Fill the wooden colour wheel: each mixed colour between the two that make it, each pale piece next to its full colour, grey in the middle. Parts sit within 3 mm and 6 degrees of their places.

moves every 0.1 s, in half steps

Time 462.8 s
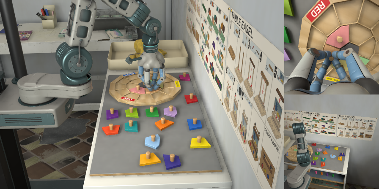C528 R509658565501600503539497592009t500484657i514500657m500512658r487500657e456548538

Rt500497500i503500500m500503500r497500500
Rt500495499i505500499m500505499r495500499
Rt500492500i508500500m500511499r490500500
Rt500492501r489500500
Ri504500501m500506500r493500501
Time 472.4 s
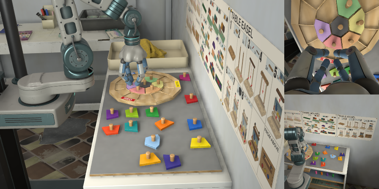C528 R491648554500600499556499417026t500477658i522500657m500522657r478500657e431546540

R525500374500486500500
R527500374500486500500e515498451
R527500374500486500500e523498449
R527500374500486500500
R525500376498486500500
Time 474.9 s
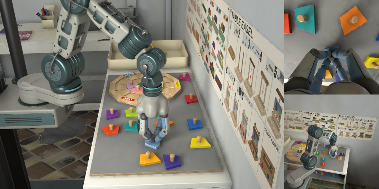C528 R507660475500600500578500438011t500486658i516500658m500516658r484500658e456551502

Rt500501499i494500499m500499499r506500499
Rt500504498i496500498m500495498r505500498
Rt500509495i488500493m500486493r513500493
R500498498t500514492i481500488m500479488r520500488
R500490500t500515491i479500487m500477486r522500486
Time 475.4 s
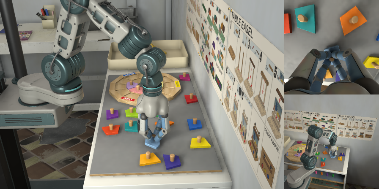C528 R507660475500600500578500438007t500488657i513500657m500515658r486500658e456551502

R499476502t500514492i480500488m500478487r521500487
R498454511500494500500
R497440523500486502500
R494446559502466501500
R488462596502448501500
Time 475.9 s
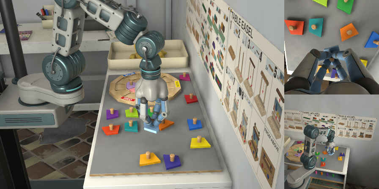C528 R506648484500600501588500453007t500488657i513500657m500514658r487500657e449548507

R484480619502436501500
R484494628504430501500
R484500628504428501500
R482500628504430501500e478496526
R482500630506430501500
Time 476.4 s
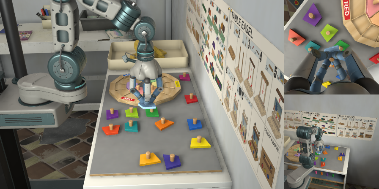C528 R502646517499600502599501514007t500488657i513500657m500514658r487500657e440545518

R484500628506430501500
R484500629506428501500
R482500630506428499500
R482500628506430499500
R484500628506430499500
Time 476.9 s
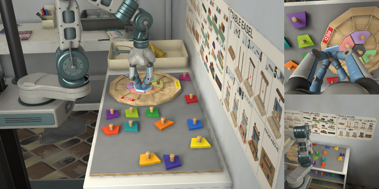C528 R497646552497600505570498571007t500488657i513500657m500514658r487500657e440545526

R484500628507430496500
R484500628507430496500
R483502626507432496500
R486508619505436497500
R488524594505448497500
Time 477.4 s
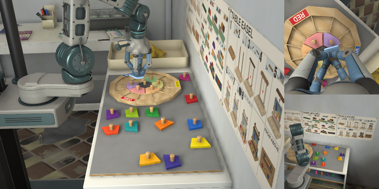C528 R494648584496600508516493598007t500488657i513500657m500514658r487500657e447546538

R491538564503464497500
R496538534504480499500
R499528513
R500514500
hold
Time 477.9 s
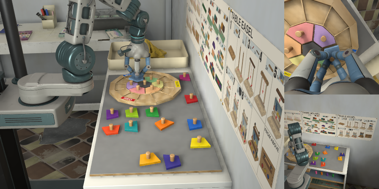C528 R493655591495599509503491600007t500488657i513500657m500514658r487500657e453548546

hold
hold
hold
R501508498500498498500t500513493
R501514498501496498500
R503512495500498498500
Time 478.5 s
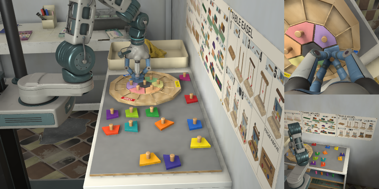C528 R493657590496599510502490600007t500488657i513500657m500514657r487500657e453548546

R504506493
R503506495493500498500
R500504500490500494500
R499506502490500492500
R499506502493500496500
